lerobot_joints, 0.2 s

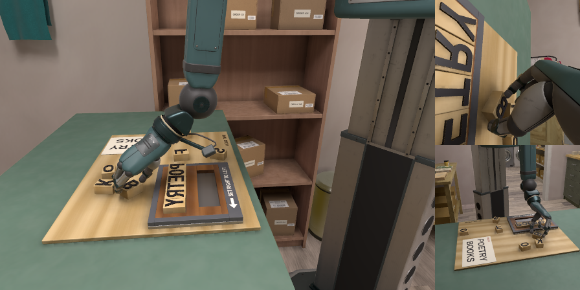R joints 22 82 92 -42 -48, 583 -225 36, 14 -54 -83, 97 25 0, 29, tips 15 15 125, 15 74 126, 7 43 74. Torso joints 931. Base. Camera 734 325 359, -52 -76 -39, -82 57 0
{"j1.pos": 21.8, "j2.pos": 81.7, "j3.pos": 91.9, "j4.pos": -41.8, "j5.pos": -47.8, "grip.pos": 30, "thumb_x.pos": 15.2, "thumb_y.pos": 14.9, "thumb_z.pos": 124.8, "index_x.pos": 15.2, "index_y.pos": 73.9, "index_z.pos": 125.8, "middle_x.pos": 6.5, "middle_y.pos": 43.2, "middle_z.pos": 74.1, "t1.pos": 930.6, "forward.pos": 0.0, "left.pos": 0.0, "turn_left.pos": 0.0}

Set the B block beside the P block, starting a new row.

{"j1.pos": 21.8, "j2.pos": 81.9, "j3.pos": 91.7, "j4.pos": -41.8, "j5.pos": -47.8, "grip.pos": 23, "thumb_x.pos": 15.2, "thumb_y.pos": 18.9, "thumb_z.pos": 124.8, "index_x.pos": 15.2, "index_y.pos": 68.0, "index_z.pos": 125.8, "middle_x.pos": 6.6, "middle_y.pos": 43.2, "middle_z.pos": 74.2, "t1.pos": 930.6, "forward.pos": 0.1, "left.pos": 0.0, "turn_left.pos": 0.0}
